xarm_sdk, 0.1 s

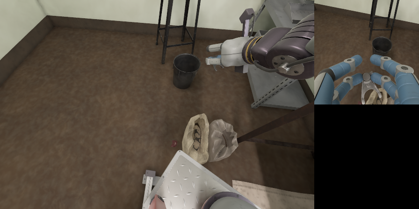R 711 292 788, 49 59 -64, 77 -64 1, 14, tips 18 -15 147, 18 14 147, -18 15 145, -18 -14 144. Base. Camera 296 229 1089, 39 29 -87, 60 -80 0
arm.set_servo_cartesian([710.9, 291.8, 788.1, 179.0, -49.9, 51.2])
arm.set_gripper_position(92)
arm.move_thumb(18.4, -15.1, 146.8)
arm.move_index(18.4, 14.5, 146.9)
arm.move_middle(-18.4, 15.1, 144.6)
arm.move_ring(-18.4, -14.3, 143.8)
base.move(0.0, 0.0, 0.0)

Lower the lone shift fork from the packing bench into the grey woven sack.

arm.set_servo_cartesian([714.0, 289.1, 780.9, 180.1, -49.1, 49.4])
arm.set_gripper_position(93)
arm.move_thumb(18.4, -15.9, 146.8)
arm.move_index(18.4, 14.4, 147.0)
arm.move_middle(-18.4, 3.2, 139.6)
arm.move_ring(-18.4, -3.4, 139.9)
